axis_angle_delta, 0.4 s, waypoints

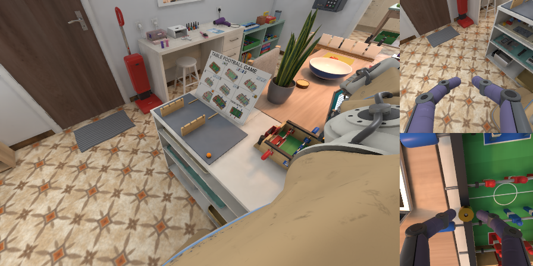R 73 -797 100, 0 0 -100, 14 99 0, 33, tips 0 -25 146, 0 24 147. L 407 381 216, 63 -44 -64, -57 -82 0, 17, tips 0 17 146, 0 -17 146. Base. Head -40 48. Camera 77 -52 655, 51 -43 -74, -64 -77 0

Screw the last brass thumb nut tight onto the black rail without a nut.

right position: 0.0 0.0 -0.3; rotation: 0.00 0.00 1.00 26.2; gripper: 3.3; thumb: 0.0 0.0 0.0; index: 0.0 0.0 0.0
left position: 0.0 0.0 0.0; rotation: -0.87 -0.50 0.02 0.1; gripper: 1.7; thumb: 0.0 0.0 0.0; index: 0.0 0.0 0.0
base: 0.0 0.0 0.0
